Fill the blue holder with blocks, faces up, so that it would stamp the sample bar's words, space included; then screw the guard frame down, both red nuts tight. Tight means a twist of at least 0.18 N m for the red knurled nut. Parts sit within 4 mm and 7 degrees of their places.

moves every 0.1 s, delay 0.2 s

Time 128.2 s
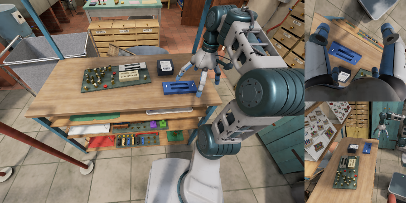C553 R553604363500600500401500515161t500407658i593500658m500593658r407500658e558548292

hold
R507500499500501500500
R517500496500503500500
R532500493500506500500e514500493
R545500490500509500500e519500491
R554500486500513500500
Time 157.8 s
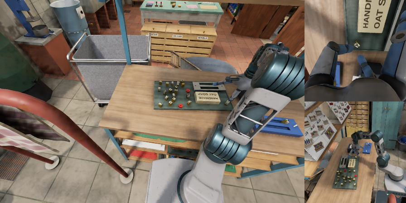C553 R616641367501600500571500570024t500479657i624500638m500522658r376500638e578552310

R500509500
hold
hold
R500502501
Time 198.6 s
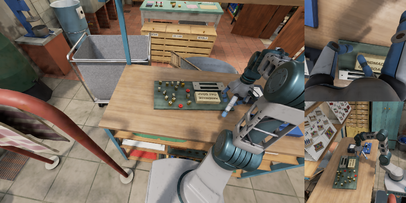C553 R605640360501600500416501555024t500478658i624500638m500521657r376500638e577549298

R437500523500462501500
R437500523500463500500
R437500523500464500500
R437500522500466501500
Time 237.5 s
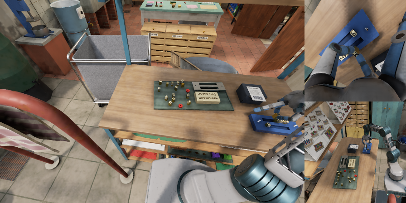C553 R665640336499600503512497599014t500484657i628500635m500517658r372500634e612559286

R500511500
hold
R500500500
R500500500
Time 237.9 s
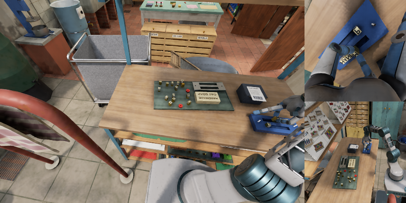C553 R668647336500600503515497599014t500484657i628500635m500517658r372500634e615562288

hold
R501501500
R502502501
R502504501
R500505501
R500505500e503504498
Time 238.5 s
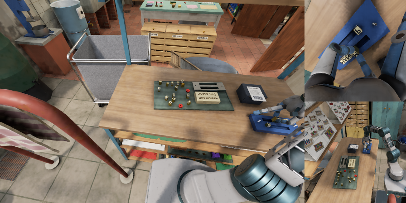C553 R668647336500600503515497599014t500484657i628500635m500517658r372500634e616563288

R501504500
R501504499
R501505501
R501504501
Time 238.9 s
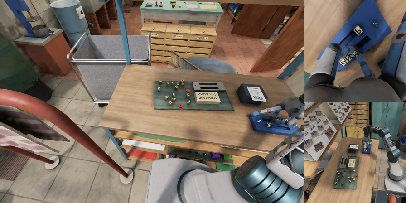C553 R669649336500600503515497599014t500484657i628500635m500517658r372500634e617564288

hold
R500500500
hold
Rt500500501m500499500
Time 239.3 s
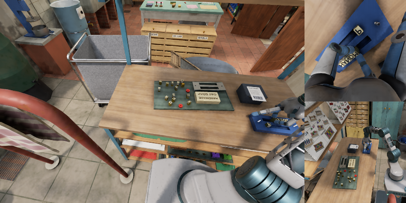C553 R669651336500600503515497599014t500484657i628500635m500517658r372500634e617564288

hold
Rt500500499m500501500
R500496500t500498499m500502500
R500490499t500497499m500503499
R500483499
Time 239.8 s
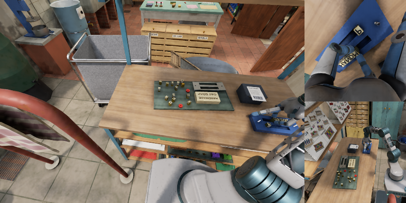C553 R669651336500600503515497599016t500483658i628500635m500518658r372500634e617564288

R500478499i499500501m500503499r501500501
R494481501i498500502m500502500r502500503
R486487503500498500500t500499500i497500503r503500503
R470493507500496500500t500499501
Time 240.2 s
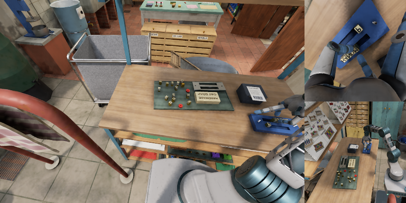C553 R669644336500600503515497599022t500480657i627500635m500520657r372500634e616563287

R455497510500494500500r502500502
R443499512499492500500
R438499513499491501500
R437499514500490501500
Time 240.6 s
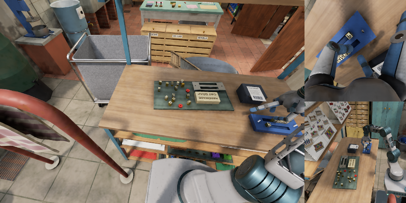C553 R657640338501600504510496599024t500479657i625500637m500521657r375500637e608558286

R436500514500489500500
R435500514500488500500
R436499514499487501500e480495496
R437499513499486501500e483497498
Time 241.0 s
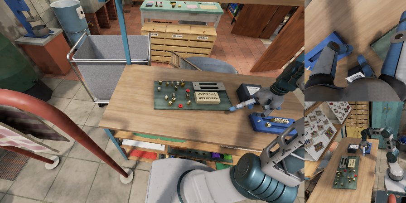C553 R630640344501600503495497600024t500479658i625500638m500521657r376500638e595552283

R436500513500486501500
R435500514500486500500
R436499514500486500500
R437499514500486500500
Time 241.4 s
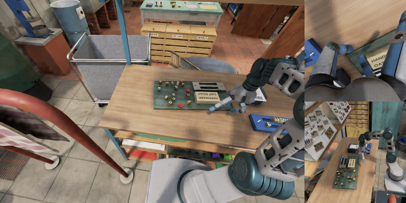C553 R603640350501600503475497597024t500479658i625500638m500521657r376500638e586550282

R436499514500487501500
R436500514499487501500
R436500514499487500500
R436500514500488500500
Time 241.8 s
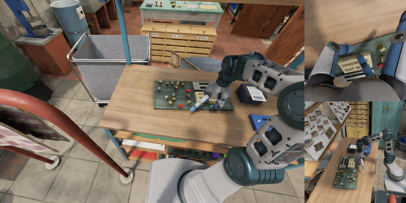C553 R575640356501600503457497590024t500479658i625500638m500521657r376500638e579549286

R436500514500490500500
R441500512500491500500
R447500512501492501500
R458503509501495501500
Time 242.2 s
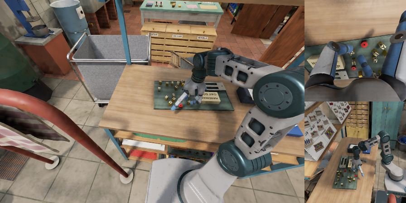C553 R548640362501600502442498581024t500479658i625500638m500521657r376500638e570550296

R470508506500497500500
R483513504500498500500
R493516503e497506507
R499512500
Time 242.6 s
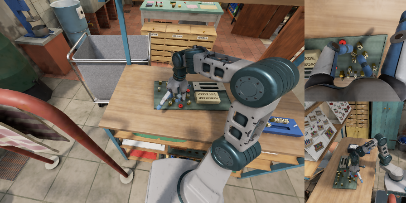C553 R529641366501600503435499576024t500479658i625500638m500521657r376500638e561551304

hold
hold
R501500500
hold
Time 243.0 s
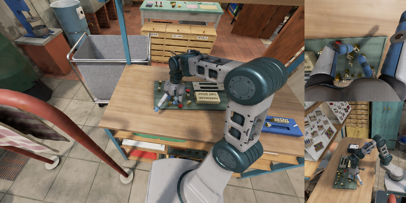C553 R527646366501600503434498575024t500479658i625500638m500521657r376500638e559553306

hold
R498502501
R497504502
R498510502
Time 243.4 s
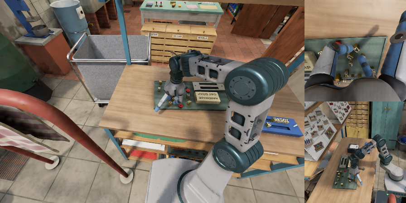C553 R527646366500600503434498575024t500479658i625500638m500521657r376500638e560553306

R499514501
R500513500
R500509500
hold
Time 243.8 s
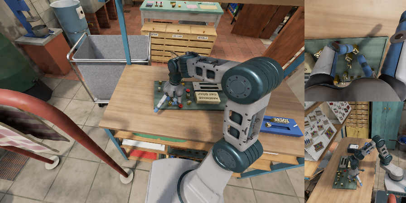C553 R526650367500600503434498575024t500479658i625500638m500521657r376500638e558554308

hold
hold
Rt500505500i502500498m500494500r497500496
R500500500
Rr499500498
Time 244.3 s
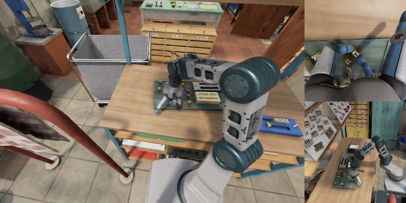C553 R526652367500600503434498575024t500479658i625500638m500521657r376500638e558555309

Rt500502500
Rt500503499m500496499
Rt500504499m500494499
Rt500505498m500493498
